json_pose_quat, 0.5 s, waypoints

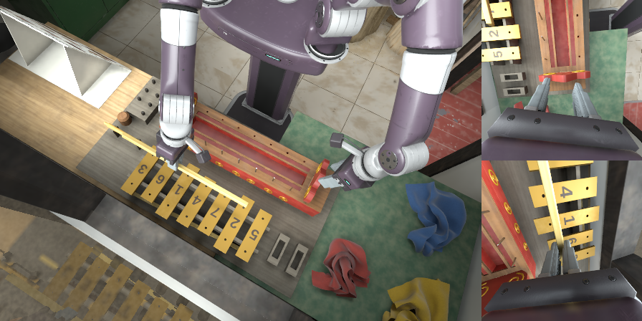R 557 -9 944, 24 -5 -97, 97 3 24, 11. L 393 369 995, 0 -27 -96, -97 24 -7, 45. Base. Camera 716 249 1675, -33 -14 -93, -50 87 5
{"right": {"position": [0.557, -0.009, 0.944], "rotation": [0.104, 0.693, 0.711, 0.067], "gripper": 0.011}, "left": {"position": [0.393, 0.369, 0.995], "rotation": [0.083, 0.604, -0.785, 0.110], "gripper": 0.045}, "base": [0.000, 0.000, 0.000]}

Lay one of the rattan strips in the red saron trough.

{"right": {"position": [0.469, 0.093, 0.943], "rotation": [0.076, 0.696, 0.709, 0.084], "gripper": 0.000}}
